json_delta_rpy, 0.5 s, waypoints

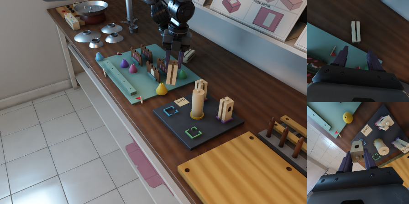R 272 66 222, -11 4 -99, 95 -28 -12, 35. L 374 405 126, 44 25 -86, 60 -80 8, 57. Base. Camera 67 -816 748, 11 78 -61, 98 -17 -4

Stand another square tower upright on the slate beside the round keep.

{"right": {"position": {"x": -16.1, "y": -27.0, "z": -82.1}, "rotation": {"roll": -2.6, "pitch": -5.6, "yaw": 36.3}, "grip": 0.31}, "left": {"position": {"x": 45.3, "y": 33.5, "z": -48.4}, "rotation": {"roll": 2.3, "pitch": 4.3, "yaw": 12.1}}, "base": {"forward": -0.1, "left": 0.0, "turn_left": 0.0}}
